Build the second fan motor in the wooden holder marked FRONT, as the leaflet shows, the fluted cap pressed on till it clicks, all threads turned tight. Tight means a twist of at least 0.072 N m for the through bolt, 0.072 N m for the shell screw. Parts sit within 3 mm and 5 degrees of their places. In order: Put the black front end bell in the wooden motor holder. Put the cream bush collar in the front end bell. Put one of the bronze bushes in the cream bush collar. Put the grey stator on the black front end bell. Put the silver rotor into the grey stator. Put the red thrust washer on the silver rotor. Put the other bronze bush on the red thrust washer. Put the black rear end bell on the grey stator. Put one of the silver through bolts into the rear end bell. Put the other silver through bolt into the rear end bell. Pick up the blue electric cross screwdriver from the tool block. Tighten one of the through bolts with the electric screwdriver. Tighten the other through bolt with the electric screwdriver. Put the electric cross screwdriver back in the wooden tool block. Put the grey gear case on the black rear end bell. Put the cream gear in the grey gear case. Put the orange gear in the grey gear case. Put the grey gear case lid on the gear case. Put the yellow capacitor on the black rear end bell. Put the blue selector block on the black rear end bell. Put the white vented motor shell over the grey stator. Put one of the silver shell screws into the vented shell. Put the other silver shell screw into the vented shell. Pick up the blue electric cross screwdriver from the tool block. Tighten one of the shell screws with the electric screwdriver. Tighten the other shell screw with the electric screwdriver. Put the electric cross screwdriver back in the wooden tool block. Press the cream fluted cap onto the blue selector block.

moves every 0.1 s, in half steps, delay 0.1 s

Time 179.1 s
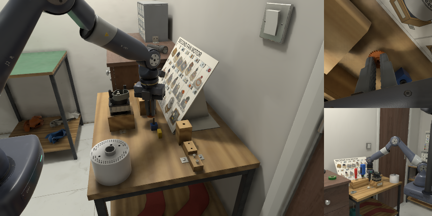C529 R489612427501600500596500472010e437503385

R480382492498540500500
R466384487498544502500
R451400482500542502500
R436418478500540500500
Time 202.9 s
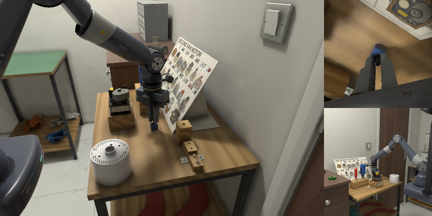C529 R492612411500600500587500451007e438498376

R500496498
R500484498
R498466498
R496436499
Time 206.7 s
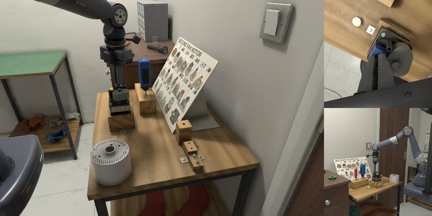C529 R460579428494600504584507446005e412481371

R502500498500500498500
R500500498497500497500
R498502498
R498502498497500497500
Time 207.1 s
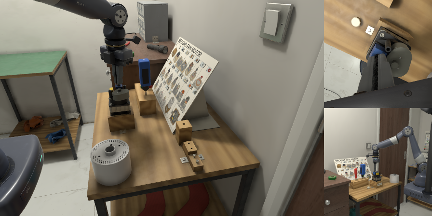C529 R460579427495600503584506445005e412481371

R496502499497500495500
R496504501494500493500
R498504500497500495500
R500504498
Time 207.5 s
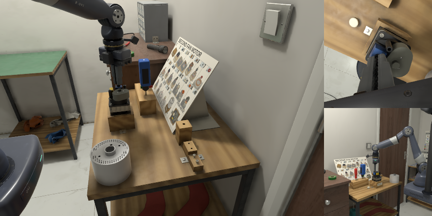C529 R460580428499600500584501445005e411481372

R499502496
hold
hold
R500500498500500500537
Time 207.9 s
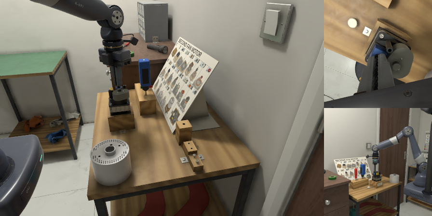C529 R460581428500600500584500445005e411481372

hold
hold
R500498498
hold
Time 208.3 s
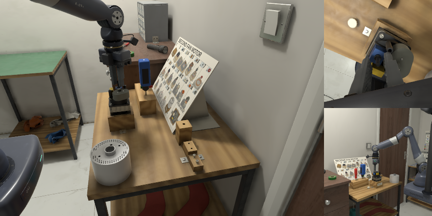C529 R460581428500600500584500445027e411481372

hold
hold
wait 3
R498494498
R498480498
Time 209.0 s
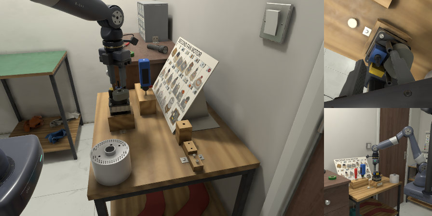C529 R460581428500600500584500445042e411481372

R499468494
R502464481
R504470462
R505482429
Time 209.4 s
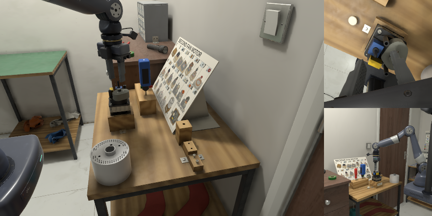C529 R460575425500600500584500445042e409480370

R506496398
R509508377
R510516371500498498500
R509522369
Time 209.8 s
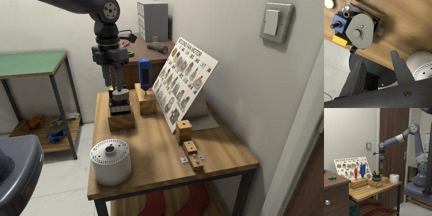C529 R461575403500600500584501446042e405475358

R509524369
R509528369
R510532373498498498500
R510538381
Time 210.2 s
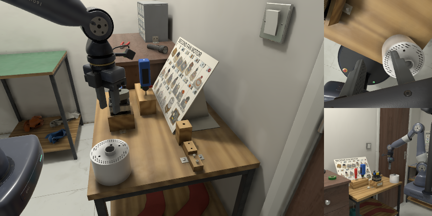C529 R463581375500600501584500446042e400473348

R507540402
R505538433
R502530465
R501516485
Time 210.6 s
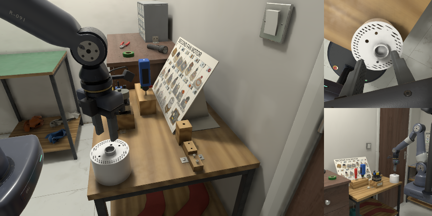C529 R464589358500600500585500447042e402473345

hold
R500500500
hold
hold
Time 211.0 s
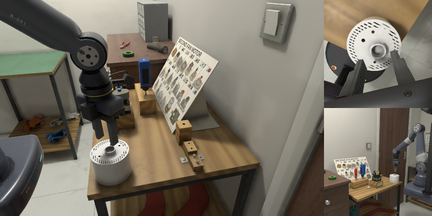C529 R464590357500600500585500447042e403473345

hold
R500500500
R502502500
hold
R500500500
hold
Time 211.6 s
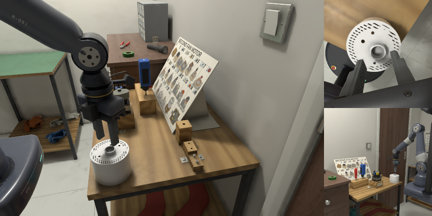C529 R464590357500600500585500447042e404473345

hold
R500506498
R500516500
R500530500
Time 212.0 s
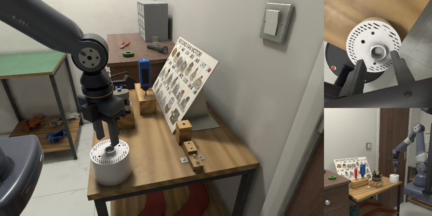C529 R464591357500600500585500447042e404473345

R500542500
R500538500
R500528498
R500514498
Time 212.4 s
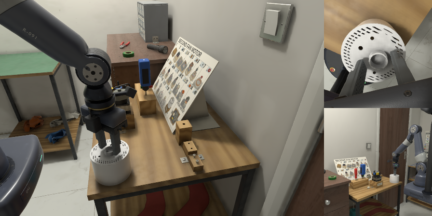C529 R465599357500600500585500447042e411475346

hold
R500500500
hold
R500500498500500500476
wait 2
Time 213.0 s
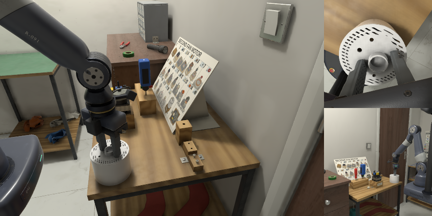C529 R465600357500600500585500447037e412476346

hold
R500498500
R500486500
R498468500
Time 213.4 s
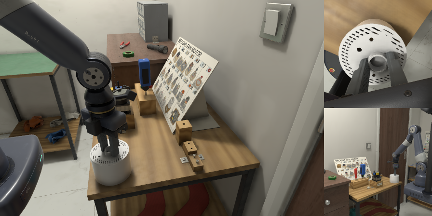C529 R465600357500600500585500447029e412476346

R497440505
R497410515
R498398535
R494402557
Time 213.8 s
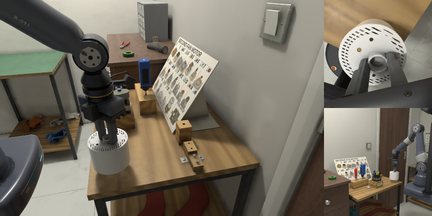C529 R464588359501600500585499447029e402473345

R494416581
R493430604502502502500
R491436617
R492438621
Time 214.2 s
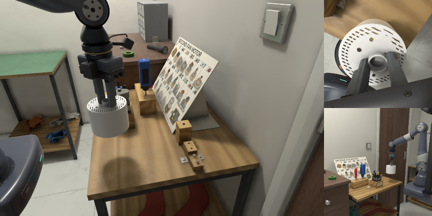C529 R463569375501600499584499446029e394472345

R492438621500500502500
R492440621
R492450610
R493464598502502500500
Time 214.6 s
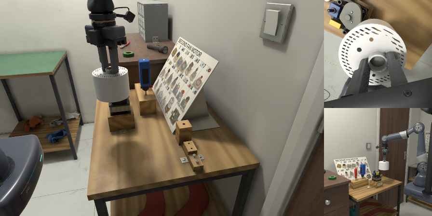C529 R462556401500600499584499446029e398473352

R496496573
R497526552
R498560529
R498586511
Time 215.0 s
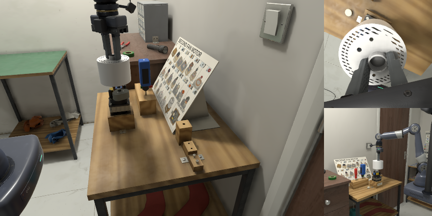C529 R461554418500600499584499445029e403475360

R500582502
R500560498
R500532498500500500500
hold
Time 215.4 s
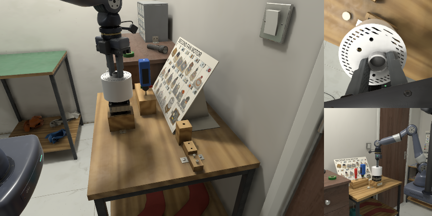C529 R461571420500600499584500445029e407477365

hold
hold
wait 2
R499498496
hold
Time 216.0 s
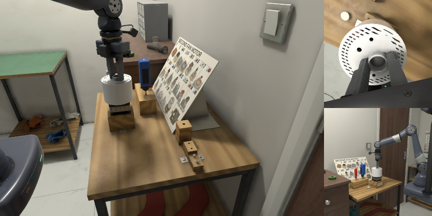C529 R461572420500600499584500445029e407478365

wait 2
R500500498
R499506496502500498500
R497508497
R498504498
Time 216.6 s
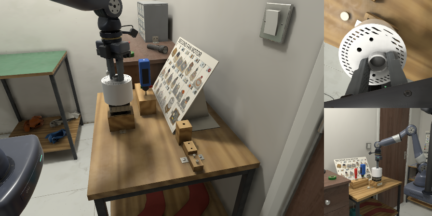C529 R461573420501600500584499445029e407478365

R500504498
R502504498
R500506498
R500508498
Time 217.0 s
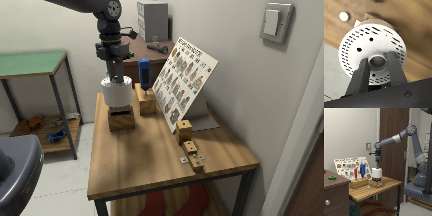C529 R461574420501600500584499445029e407478365

R500508498
R500506498
R500504498
R500504498
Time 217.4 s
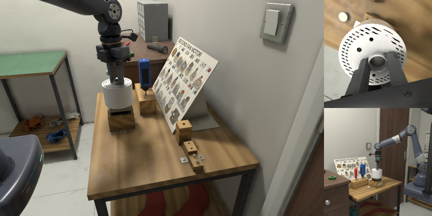C529 R461576420501600500584499445029e408478366

R500506498
R499508496
R499508496
R500504498
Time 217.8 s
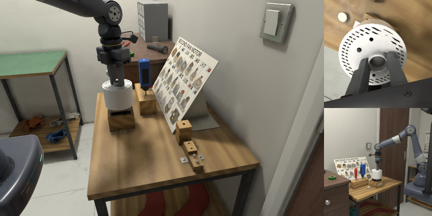C529 R461578420501600500584499445029e408478366

R500502500
R498502500
hold
hold
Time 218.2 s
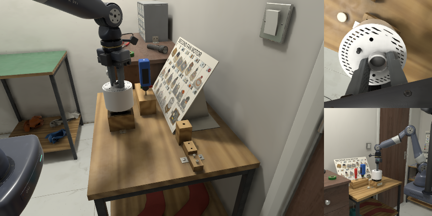C529 R461579420501600500584499445029e409479367

R499498496
hold
R501498496
hold
